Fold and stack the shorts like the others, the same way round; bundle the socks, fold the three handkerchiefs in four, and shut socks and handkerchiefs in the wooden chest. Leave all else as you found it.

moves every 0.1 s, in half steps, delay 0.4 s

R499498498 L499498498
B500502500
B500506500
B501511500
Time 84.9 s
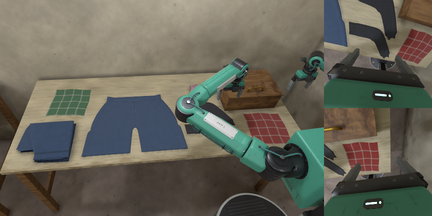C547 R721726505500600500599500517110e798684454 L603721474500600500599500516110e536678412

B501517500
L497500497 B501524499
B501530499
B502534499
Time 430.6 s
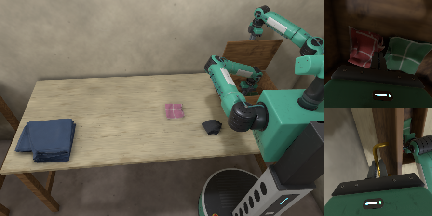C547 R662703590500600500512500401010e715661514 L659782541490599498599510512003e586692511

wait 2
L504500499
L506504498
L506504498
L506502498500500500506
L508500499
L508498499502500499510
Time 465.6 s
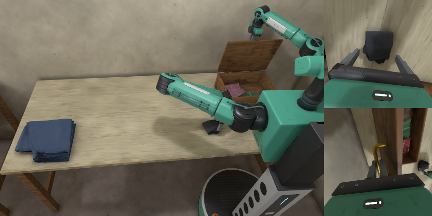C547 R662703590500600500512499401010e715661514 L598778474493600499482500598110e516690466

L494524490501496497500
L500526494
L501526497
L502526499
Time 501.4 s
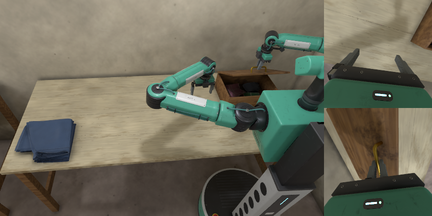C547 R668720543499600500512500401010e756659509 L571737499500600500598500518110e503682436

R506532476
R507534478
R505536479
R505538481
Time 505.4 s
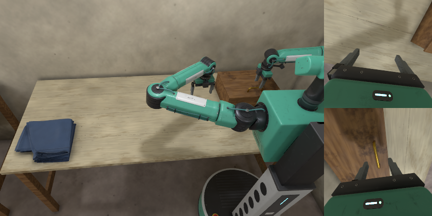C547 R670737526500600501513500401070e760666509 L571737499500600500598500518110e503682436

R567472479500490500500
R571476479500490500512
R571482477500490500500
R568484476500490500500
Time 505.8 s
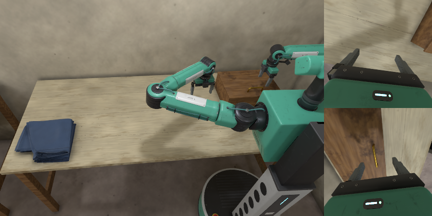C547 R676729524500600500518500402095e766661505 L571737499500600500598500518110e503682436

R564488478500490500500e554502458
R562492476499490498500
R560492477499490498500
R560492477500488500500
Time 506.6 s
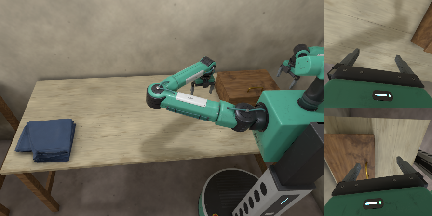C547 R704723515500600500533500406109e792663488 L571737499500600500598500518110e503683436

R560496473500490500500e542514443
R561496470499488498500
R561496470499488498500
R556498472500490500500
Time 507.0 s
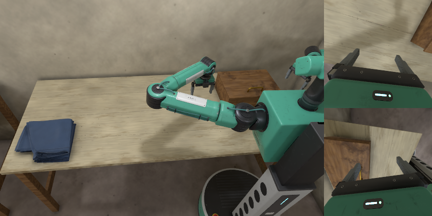C547 R717722510500600501541501409109e803667477 L571737499500600500598500518110e503683436

R536498482500494500500
hold
hold
hold
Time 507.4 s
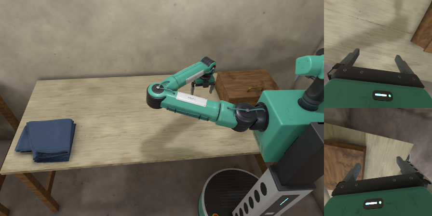C547 R731722503500600501549501413109e814673460 L571737499500600500598500518110e503682436

hold
hold
hold
hold
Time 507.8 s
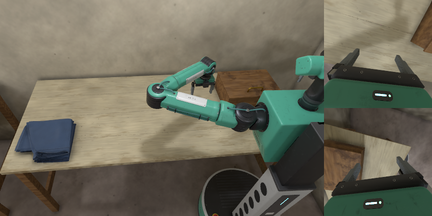C547 R733722503500600500550500414109e815673459 L571737499500600499598500518110e503682437

hold
hold
hold
hold
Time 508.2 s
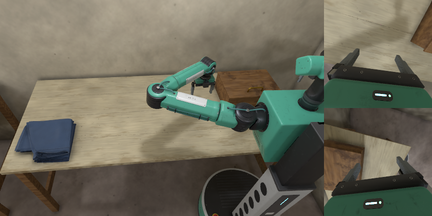C547 R733722503500600500550500414109e815673459 L571737499500600500598500518110e503682437

hold
hold
hold
hold
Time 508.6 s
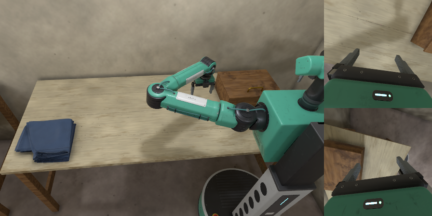C547 R733722503500600500550500414109e815673459 L571737499500600500598500518110e503682437

hold
hold
hold
hold
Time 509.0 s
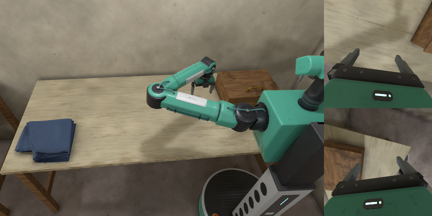C547 R733722503500600500550500414109e815673459 L571737499500600500598500518110e503682437

done
